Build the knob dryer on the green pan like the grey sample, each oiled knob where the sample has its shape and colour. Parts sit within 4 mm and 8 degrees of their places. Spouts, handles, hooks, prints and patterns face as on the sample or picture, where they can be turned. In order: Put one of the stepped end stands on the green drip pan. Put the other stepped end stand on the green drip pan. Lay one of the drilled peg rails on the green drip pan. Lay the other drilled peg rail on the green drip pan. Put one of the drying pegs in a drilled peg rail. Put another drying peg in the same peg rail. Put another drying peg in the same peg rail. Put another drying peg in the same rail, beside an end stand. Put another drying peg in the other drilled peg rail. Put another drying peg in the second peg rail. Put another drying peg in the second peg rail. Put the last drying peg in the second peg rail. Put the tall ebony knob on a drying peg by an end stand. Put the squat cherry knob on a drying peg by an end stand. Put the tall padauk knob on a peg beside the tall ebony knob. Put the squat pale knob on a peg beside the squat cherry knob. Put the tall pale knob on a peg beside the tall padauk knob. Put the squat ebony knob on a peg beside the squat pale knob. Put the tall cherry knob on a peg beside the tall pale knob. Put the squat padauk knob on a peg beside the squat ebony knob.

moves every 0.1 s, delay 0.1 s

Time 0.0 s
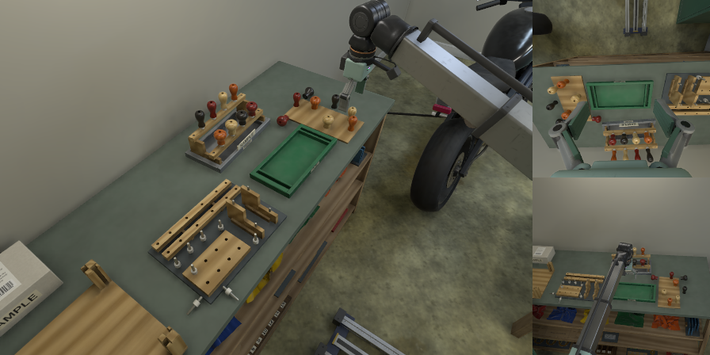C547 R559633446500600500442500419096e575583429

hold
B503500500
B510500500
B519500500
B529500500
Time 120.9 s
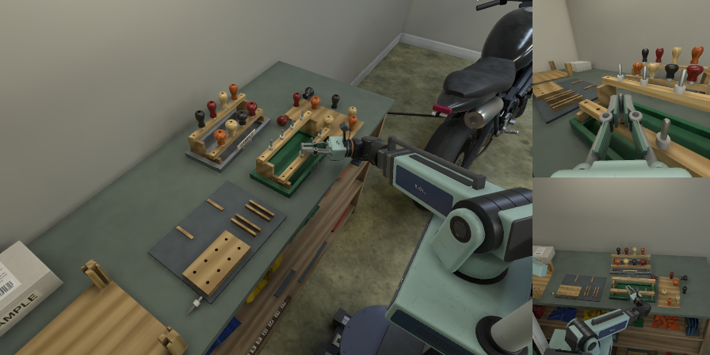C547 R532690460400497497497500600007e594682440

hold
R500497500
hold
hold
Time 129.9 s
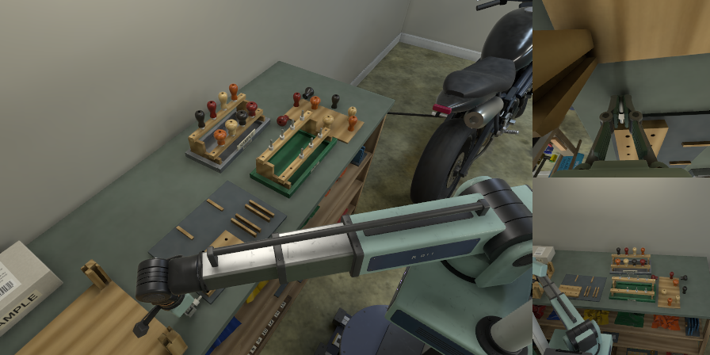C547 R447710331509599512422499563007e466652327

R503448529490507518500
R505455542489508521500
R508466553488508522500
R511476560488508522500
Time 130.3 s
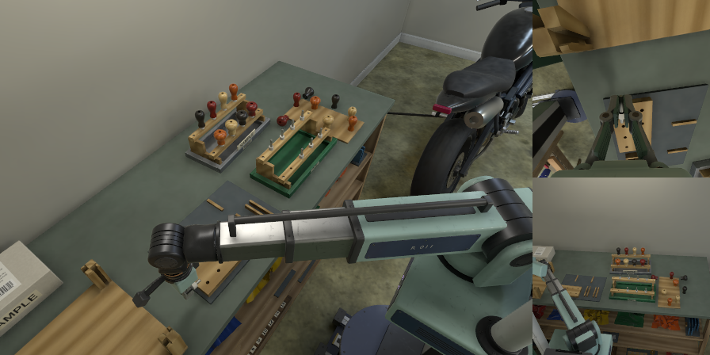C547 R447694338493600502427493568007e476638338

R515483565488508522500
R518488568488508522500
R522490570488509522500
R526491571489509522500
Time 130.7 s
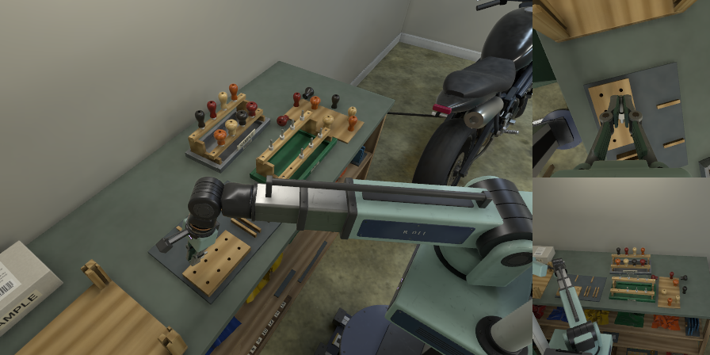C547 R451688358469595490436487575007e494635361

R530491572489509522500
R534491573489509522500
R538490573489509522500
R541490573488509522500
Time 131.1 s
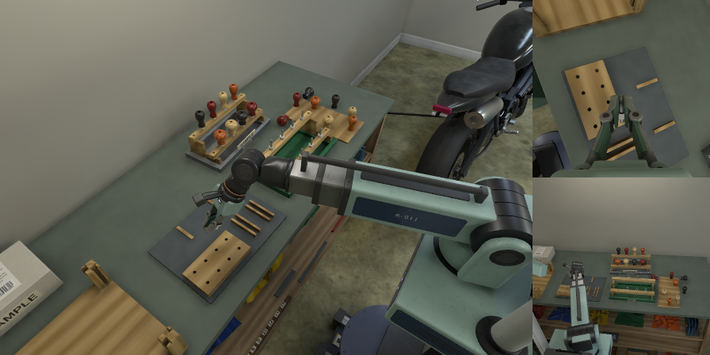C547 R460685380446582482447483583007e515638382

R545490572488509522500
R548490571489509522500
R551491569489509522500
R554490567489509522500
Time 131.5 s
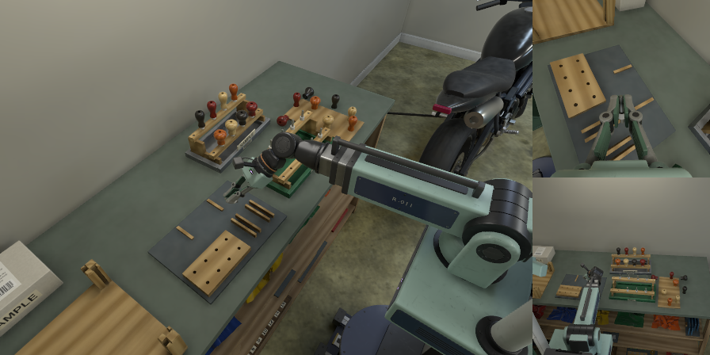C547 R474682403427564478459483590007e536644402

R557490565488508522500
R560490562488508522500
R562491559488508522500
R564493555488509522500
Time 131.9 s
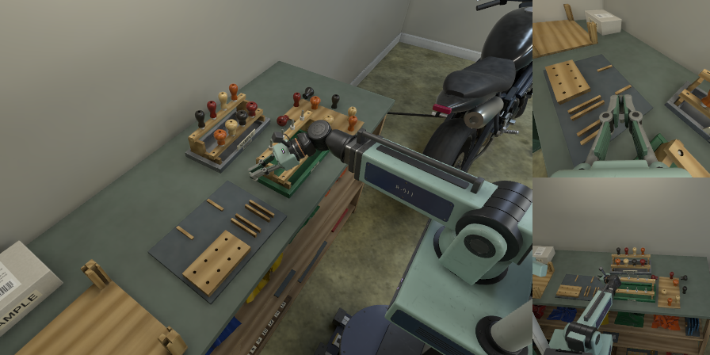C547 R494679426410539479472488595007e563654421

R565499550488509522500
R563506544489508522500
R552516534490507519500
R538523524491506516500
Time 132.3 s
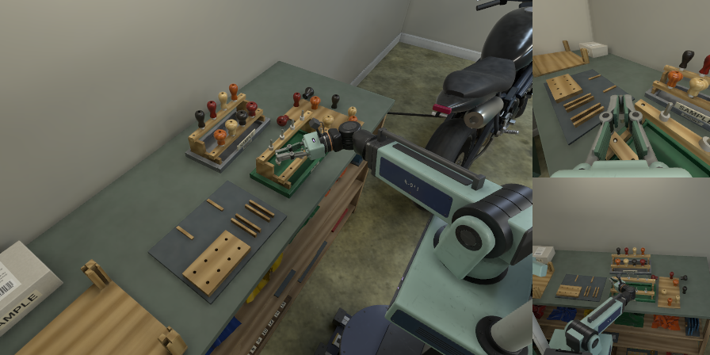C547 R512678441403517484483494598007e578662428

R523525513494504511500
R511522506496502507500
R504515502
hold
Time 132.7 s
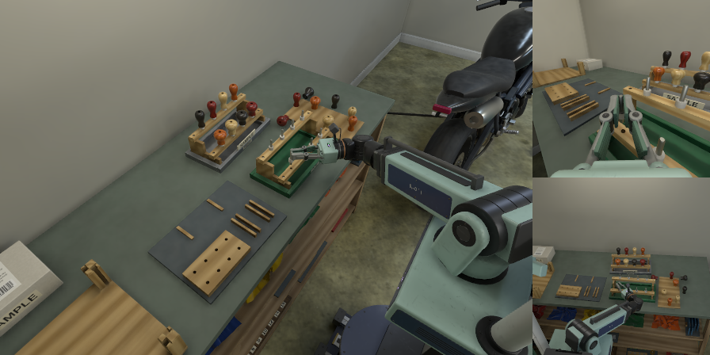C547 R522685447401501489489499599007e587675431

hold
hold
hold
hold
R500502500
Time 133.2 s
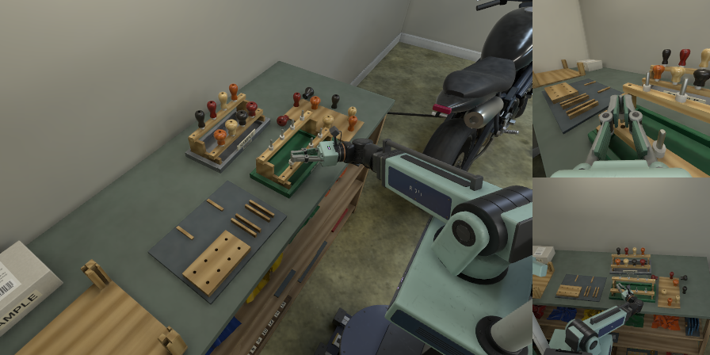C547 R522687447401500489489500599007e587677432

R500504500500500499500
R500506500
R500507501
R500507500
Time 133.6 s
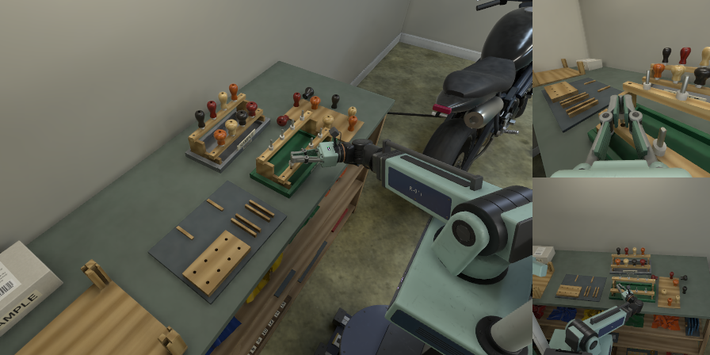C547 R522688447401501489489500599007e587678432

R500507500
R500507500
R500507500
R499507500
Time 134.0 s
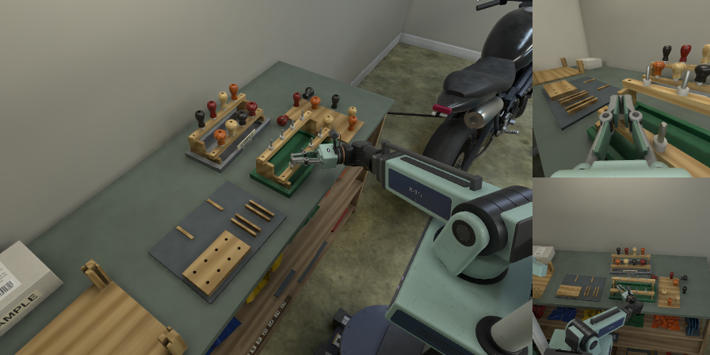C547 R522691447401501489489500599007e587680432

R500507500
R500507500
R500507500
hold
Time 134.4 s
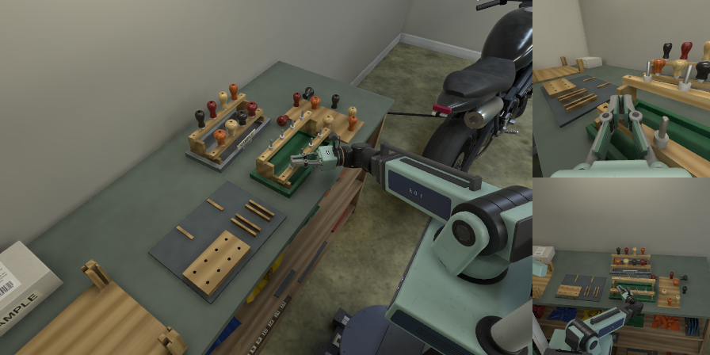C547 R522693447401501489489500599007e587681432

hold
hold
R500501500500500500517
hold
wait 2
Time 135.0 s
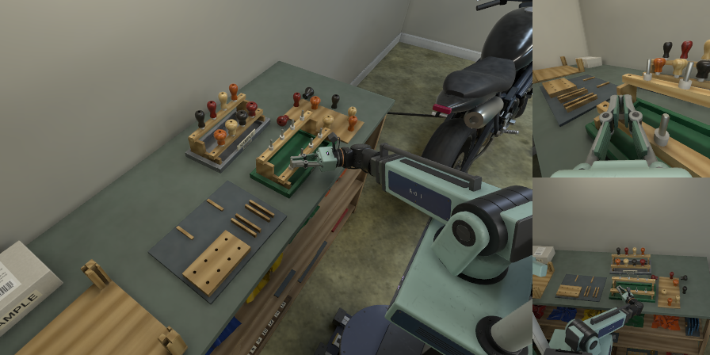C547 R522694447401501489489500599007e587682432

hold
hold
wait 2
R500488500502498499500
R500475501504496498500
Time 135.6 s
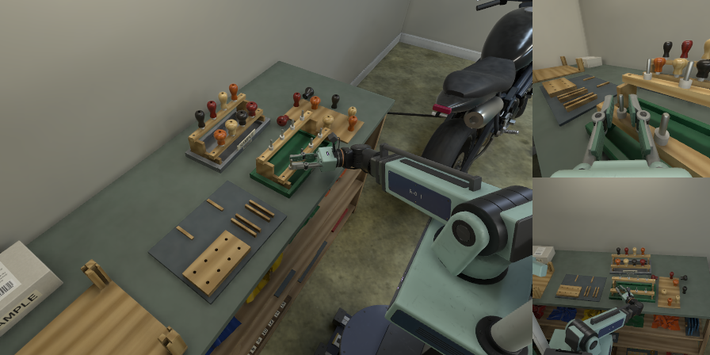C547 R522693447401501488488500599024e587682432

R503458504510490496500
R506447510516485493526
R512445523521480491500
R518451537524478489500
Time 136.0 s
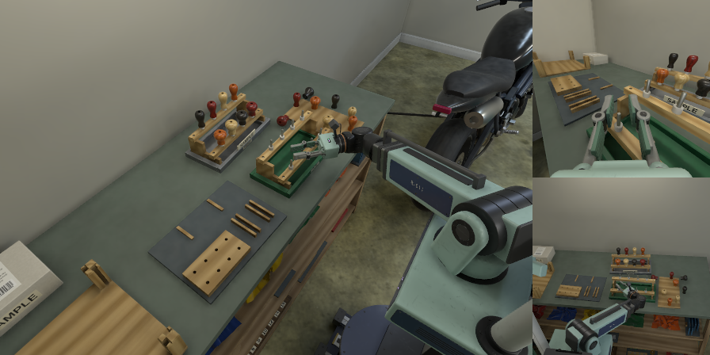C547 R523681449403508478477489597024e586672437

R525466551525476489500
R529480560525476489500
R531494565525476489500
R532503567525476489500
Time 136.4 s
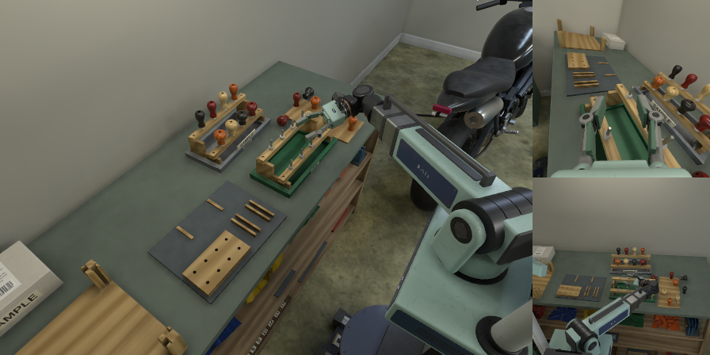C547 R531670464413528459452469582050e587653459

R532508568525476489500
R532511568525476488500
R532512569525476488500
R532512568525476488500
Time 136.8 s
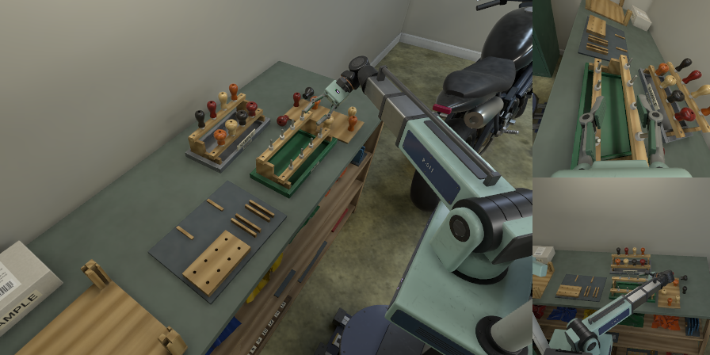C547 R541673485430551450429457556050e586644486

R533512569525476488500
R533511569525476488500
R533512569525476488500
R532512569525476488500
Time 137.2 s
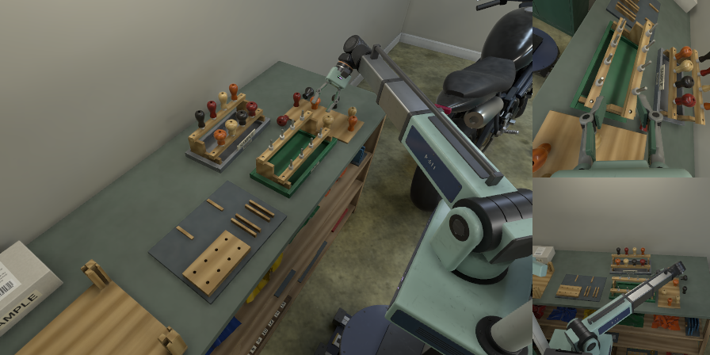C547 R551677507451572451413456523050e584637508

R532512569526476488500
R532512570526476488500
R532513570526476488500
R532515569526476488500
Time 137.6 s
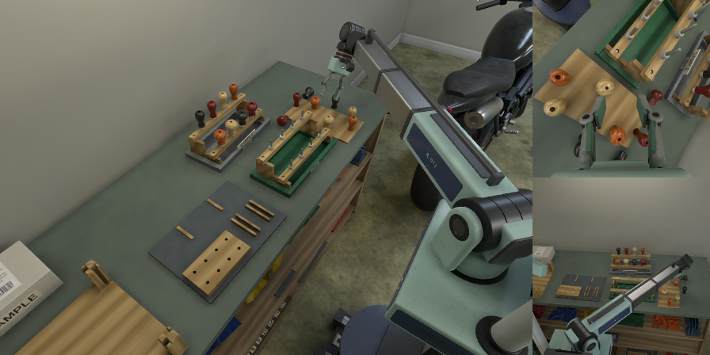C547 R561680529473589463407466488050e582631524

R531520567526476488500
R529525563525477489500
R523529551522479490500
R517531538518483492500
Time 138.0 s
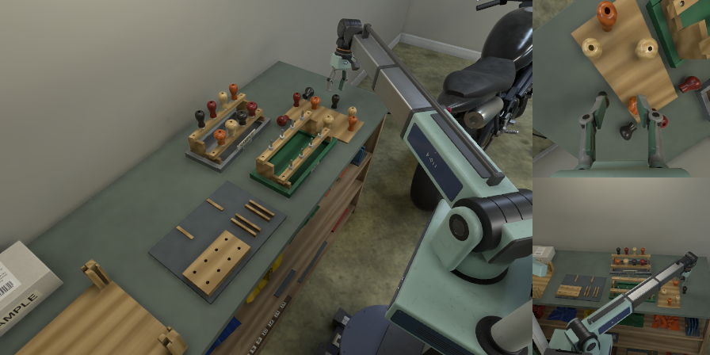C547 R571687550491598484411485458050e581631533

R510528523514488494500
R505523512510492496500
R502514505506495497500
hold
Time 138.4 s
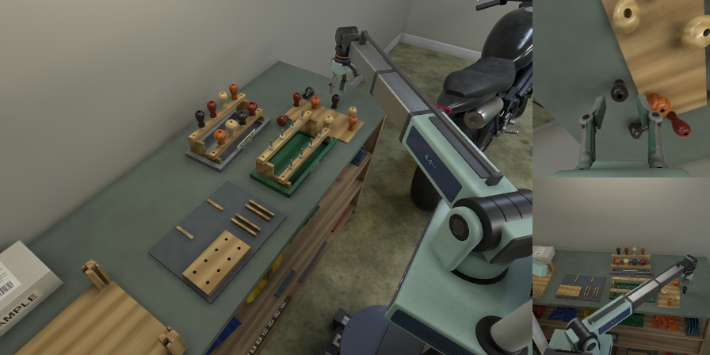C547 R575695558499600499417499444050e580638534

hold
R500501500501500500500
hold
hold
